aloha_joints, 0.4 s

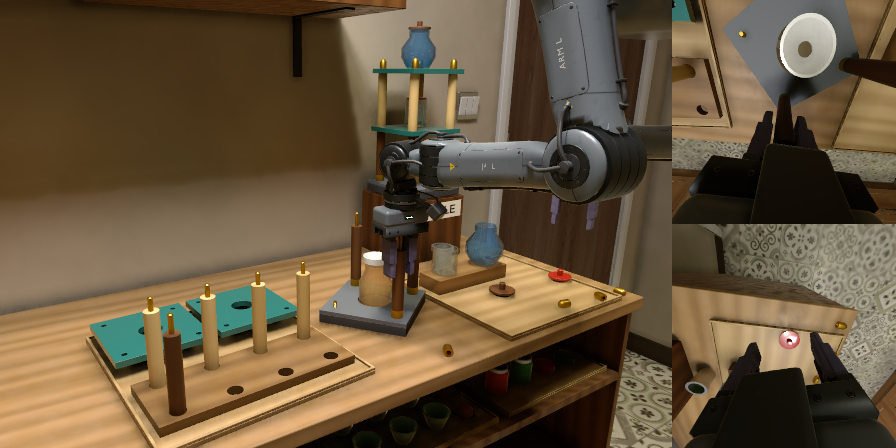R joints -21 -1 4 111 25 -91 42, 300 -300 943, 0 0 -100, -95 -31 0, 72. L joints -24 0 -2 112 17 -88 -20, 289 256 931, 0 0 -100, -9 -100 0, 32. Torso joints 664. Base. Camera -466 886 1292, 81 -52 -27, -54 -84 1
[-0.419, -0.003, -0.032, 1.954, 0.298, -1.530, -0.357, 0.34, -0.361, -0.023, 0.071, 1.946, 0.445, -1.586, 0.735, 0.76, 0.664, 0.000, 0.000, 0.000]

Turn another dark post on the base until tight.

[-0.366, 0.036, -0.157, 1.920, 0.820, -1.536, 0.174, 0.34, -0.361, -0.022, 0.070, 1.947, 0.445, -1.586, 0.735, 0.76, 0.663, 0.000, 0.000, 0.000]
